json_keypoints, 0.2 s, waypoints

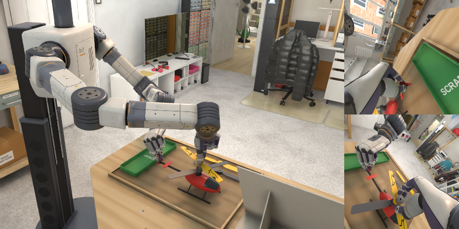R 638 -294 965, -1 -1 -100, 4 100 -1, 27, tips 15 25 124, 24 67 126, 6 67 126, -10 42 57, -22 42 52. L 483 -216 893, 39 -32 -86, 47 88 -11, 0, tips 16 -41 124, 16 -53 125, 6 -45 63, -10 -43 56, -22 -42 51. Base. Camera 669 -1157 1521, -14 90 -42, 99 16 3
{"right": {"points": [638.8, -292.3, 1084.8, 637.1, -317.0, 965.1, 638.7, -270.2, 964.5], "thumb": [15.1, 25.3, 124.1], "index": [23.9, 67.0, 125.5], "middle": [6.1, 67.0, 125.6], "ring": [-10.5, 42.2, 56.7], "little": [-22.0, 41.6, 51.7]}, "left": {"points": [436.2, -178.3, 996.6, 487.5, -207.7, 891.7, 478.2, -225.3, 893.9], "thumb": [15.6, -41.2, 124.3], "index": [16.4, -53.0, 125.5], "middle": [6.5, -44.8, 63.0], "ring": [-10.3, -42.7, 56.1], "little": [-21.9, -41.9, 50.8]}, "base": [0.0, 0.0, 0.000]}

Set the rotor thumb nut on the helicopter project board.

{"right": {"points": [637.5, -293.3, 1085.8, 626.0, -314.8, 965.9, 648.2, -273.0, 965.7], "thumb": [15.1, 25.7, 124.1], "index": [23.6, 68.6, 125.4], "middle": [6.1, 68.1, 125.5], "ring": [-10.5, 41.4, 60.3], "little": [-22.0, 40.6, 54.7]}, "left": {"points": [435.4, -179.0, 996.8, 486.9, -208.3, 892.0, 477.5, -225.9, 894.2], "thumb": [17.1, -52.3, 120.4], "index": [18.9, -40.1, 120.7], "middle": [6.4, -44.9, 63.0], "ring": [-10.4, -43.0, 56.0], "little": [-21.5, -41.9, 50.7]}, "base": [-0.1, -0.1, 0.000]}
